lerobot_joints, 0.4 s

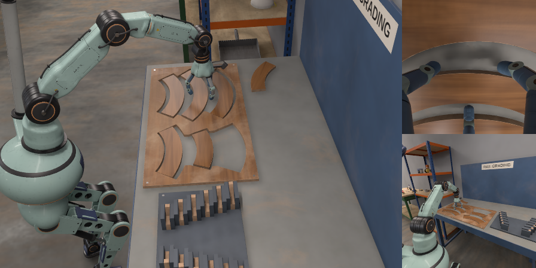R joints 2 38 68 0 63 141, 596 -16 22, 0 0 -100, -79 -61 0, 92, tips 0 -54 147, 47 27 147, -47 27 147. Torso joints 180. Base. Camera -32 -1454 1115, 29 70 -65, 90 -42 -5
{"j1.pos": 1.5, "j2.pos": 38.0, "j3.pos": 67.7, "j4.pos": 0.4, "j5.pos": 63.3, "j6.pos": 140.7, "grip.pos": 64, "thumb_x.pos": 0.0, "thumb_y.pos": -54.0, "thumb_z.pos": 146.9, "index_x.pos": 46.6, "index_y.pos": 26.7, "index_z.pos": 146.8, "middle_x.pos": -46.6, "middle_y.pos": 26.7, "middle_z.pos": 146.8, "t1.pos": 180.0, "forward.pos": 0.0, "left.pos": 0.0, "turn_left.pos": 0.0}

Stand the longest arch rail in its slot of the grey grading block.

{"j1.pos": 1.5, "j2.pos": 38.1, "j3.pos": 67.9, "j4.pos": 0.4, "j5.pos": 62.8, "j6.pos": 140.7, "grip.pos": 65, "thumb_x.pos": 0.0, "thumb_y.pos": -53.8, "thumb_z.pos": 146.9, "index_x.pos": 47.2, "index_y.pos": 26.8, "index_z.pos": 147.2, "middle_x.pos": -47.1, "middle_y.pos": 26.8, "middle_z.pos": 147.2, "t1.pos": 180.0, "forward.pos": 0.0, "left.pos": 0.0, "turn_left.pos": 0.0}
